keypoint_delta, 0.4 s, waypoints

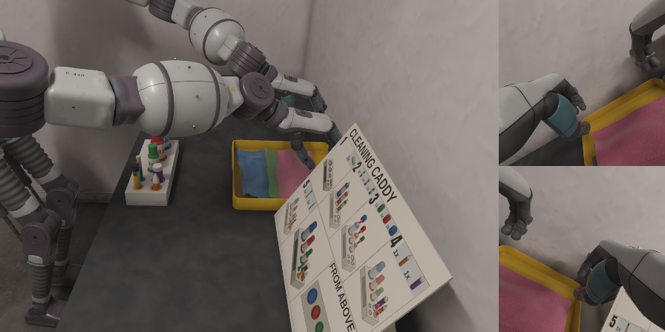R 203 484 801, 35 94 2, 94 -35 2, 28, tips 21 34 153, 30 82 154, 6 82 154. L 195 483 997, 34 94 1, -94 34 -3, 28, tips 22 -34 153, 30 -82 154, 6 -82 155. Base. Camera 611, 3 54 84, 100 -6 0

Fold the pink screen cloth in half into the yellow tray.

R481484498482506499520492500t500489500i500511500m500511500 L482484502480506499518492500t500512500i500489500m500489499 B500501500
